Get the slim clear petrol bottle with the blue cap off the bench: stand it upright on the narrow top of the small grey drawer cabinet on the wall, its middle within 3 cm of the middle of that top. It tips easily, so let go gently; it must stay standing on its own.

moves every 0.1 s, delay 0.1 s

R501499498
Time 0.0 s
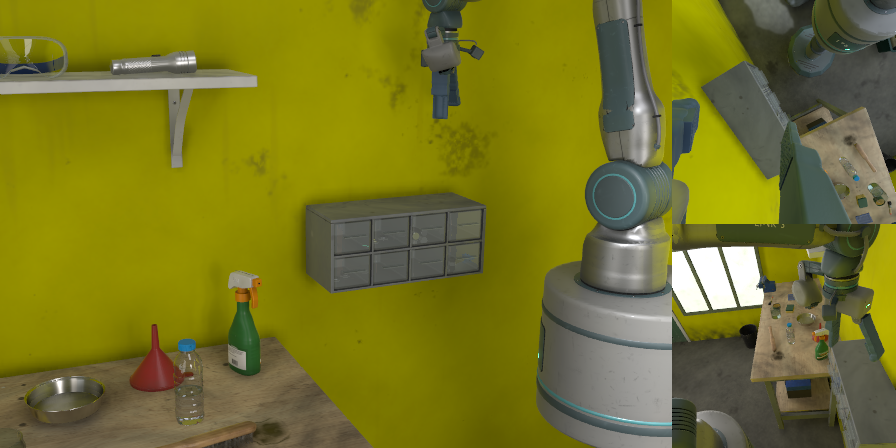C515 R558557689500600500462500408090e622479619

R497500496
R491503491500500501500
R483506485501500502500
R476510479501500502500
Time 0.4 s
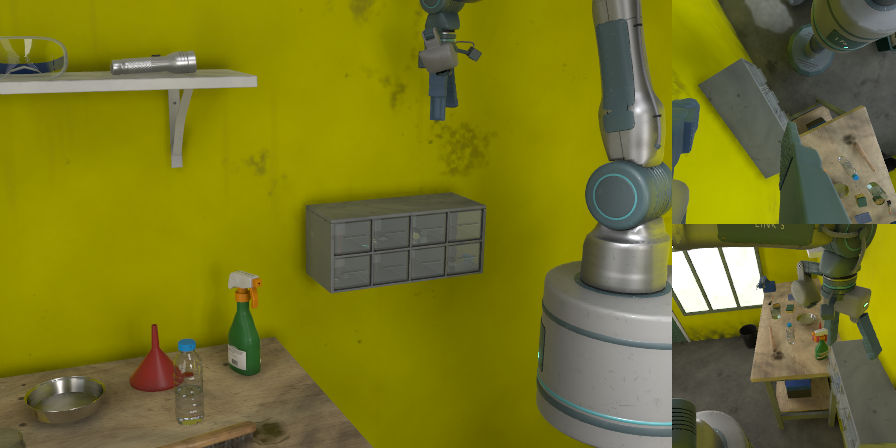C515 R556559687499600500462500408090e622479620

R469513473502500503500
R461517468502500504500
R456518465501500505500
R455519464501500505500
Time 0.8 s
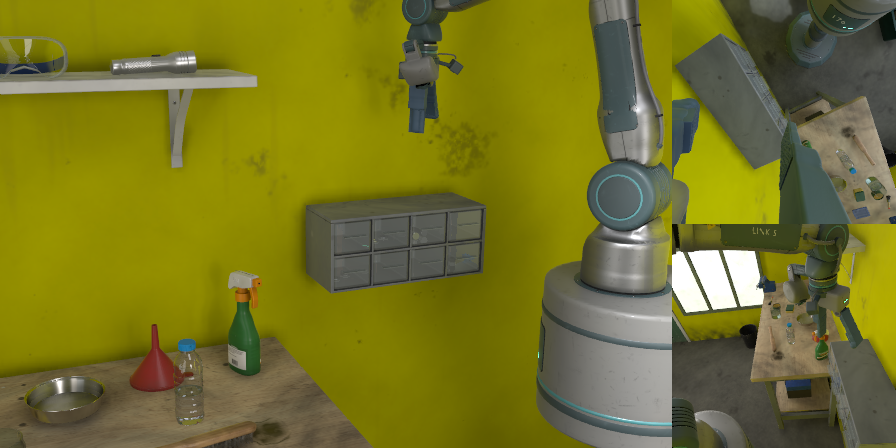C515 R542564677495600503462501408090e620479618

R455519464501500505500
R455519464502500505500
R455520464501500505500
R455520464501500505495
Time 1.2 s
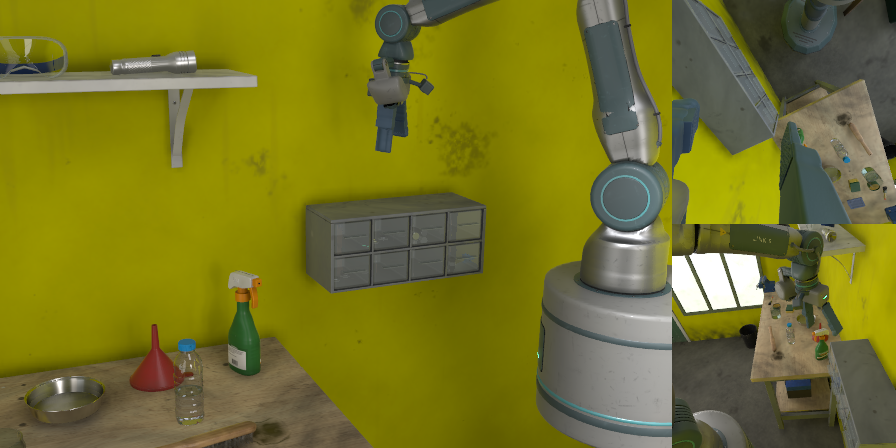C515 R524573663490599505462501408090e612481618

R455520464501500505500
R455520465501500505491
R455521465501500505500
R455522465502500505496
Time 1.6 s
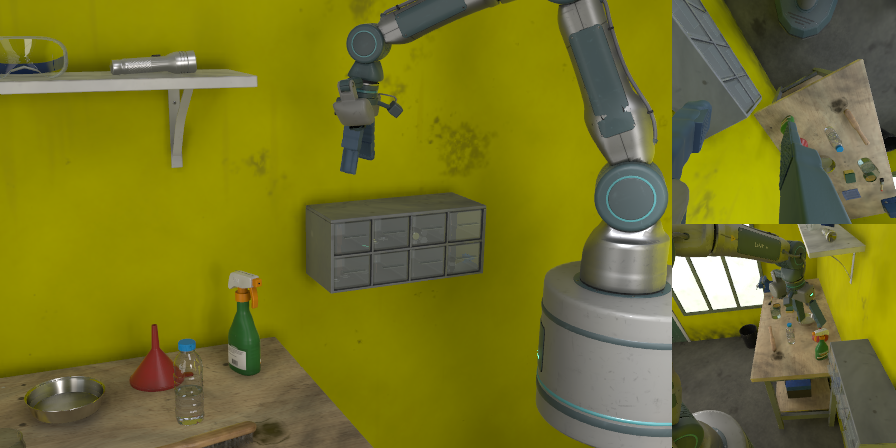C515 R505581649485599507462501408081e602484617

R456523465502500505500
R456523466501499505497
R456523467501499505500
R456524467501500505496
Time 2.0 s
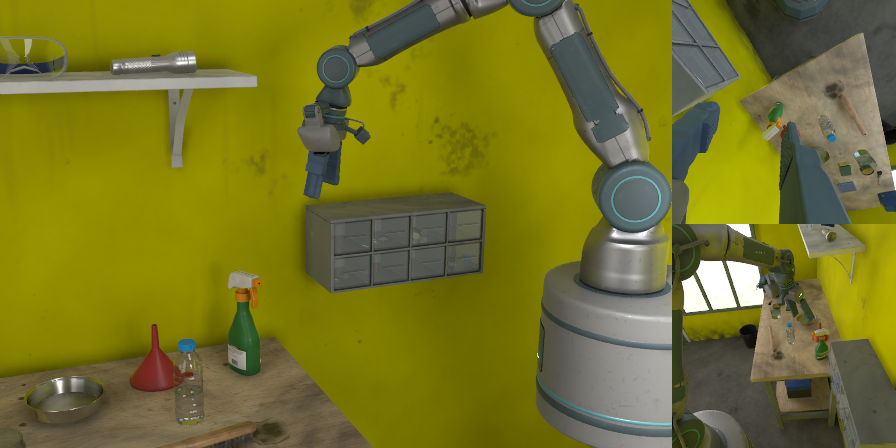C515 R487591635479597509462501408074e589489614

R457525467502500505500
R457525467501500505496
R457526467501500505500
R457526468501500505497
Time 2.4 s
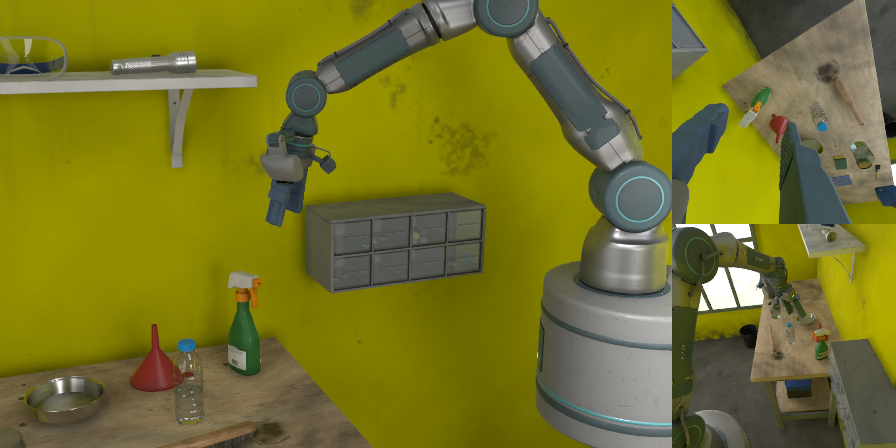C515 R469601622474596511462501408066e575498610

R458527468502500505500
R458528469502500506497
R459529469502500506500
R459529470501500505500
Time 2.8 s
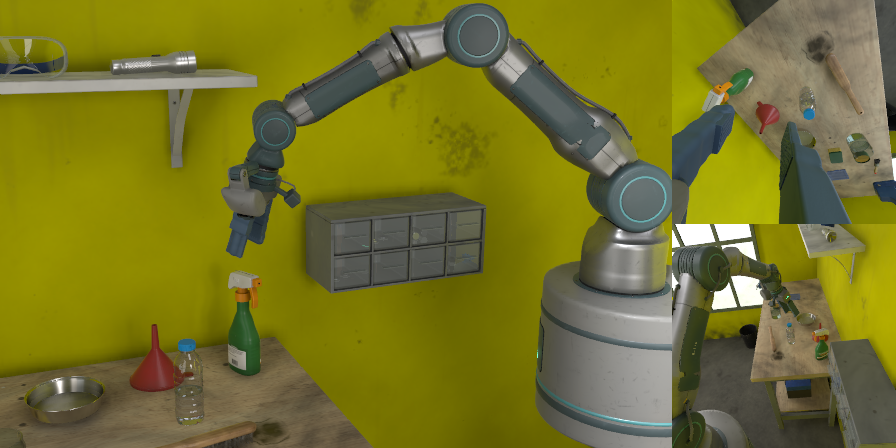C515 R454611610470594514462501408060e561510603

R460532471501500505500
R463536473501500505500
R470538478
R478535484
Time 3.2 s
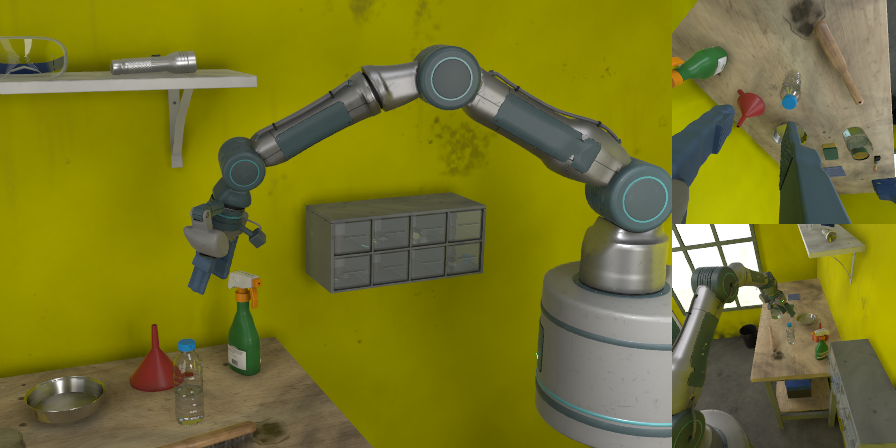C515 R436627597464592516461501408060e548527596

R487530491
R494524497
R499515500
R501506501
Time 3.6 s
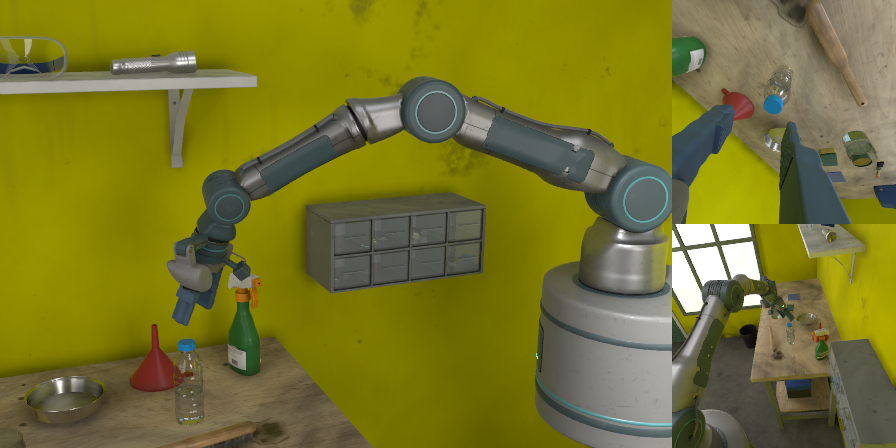C515 R430639593463592516461500408060e542540593

hold
hold
hold
R501499501
R501501501
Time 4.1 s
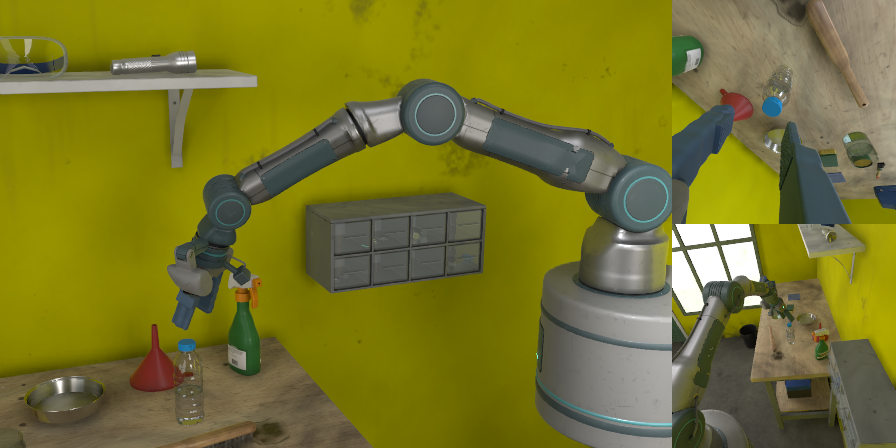C515 R430640593463592515462500408060e542541593

R500511502
R499521503500499501494
R499528504
R499528505500500501491
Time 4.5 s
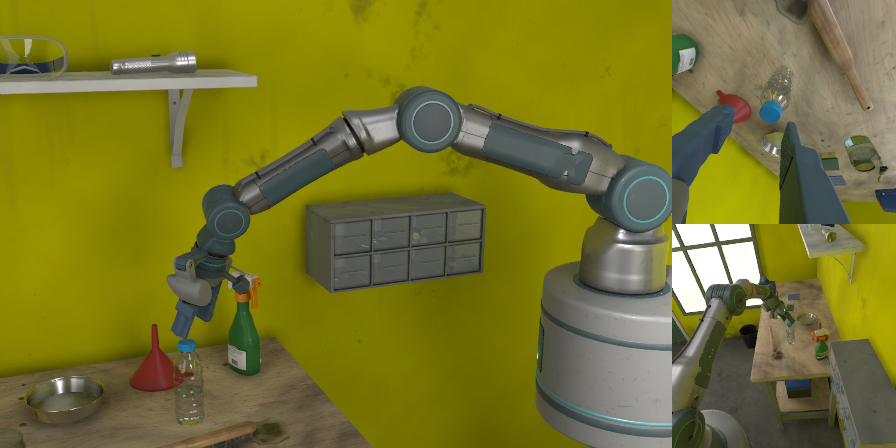C515 R430646594463591515462500407060e540544593

R500522504
R500515503500500501480
R501506504
R503501505
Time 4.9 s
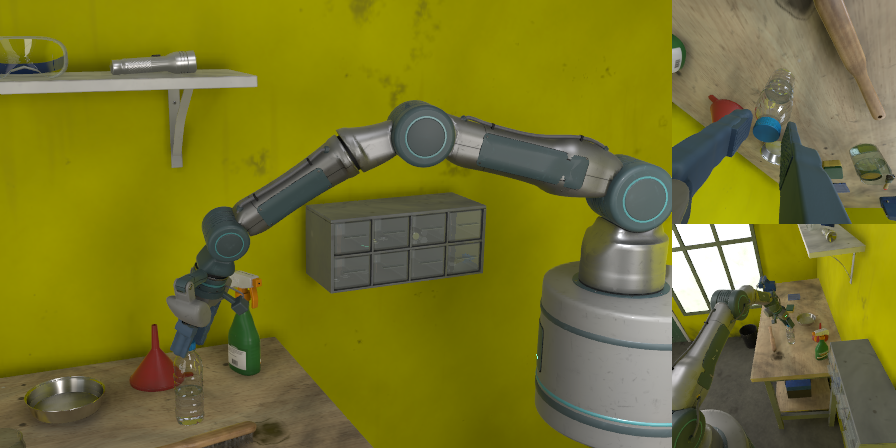C515 R429655595462591515462500407040e538551594

hold
hold
R502498500500500500460
hold
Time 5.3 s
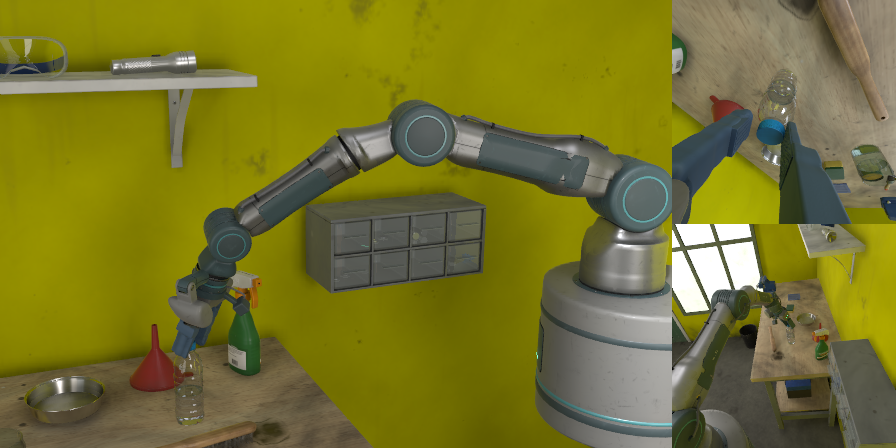C515 R429655596462591515462500407036e538550594

hold
hold
hold
hold
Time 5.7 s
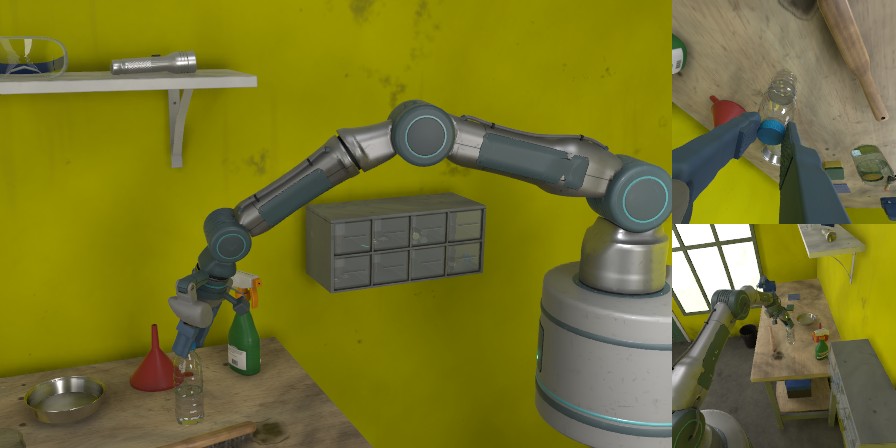C515 R429655596462591515462500407030e538550594

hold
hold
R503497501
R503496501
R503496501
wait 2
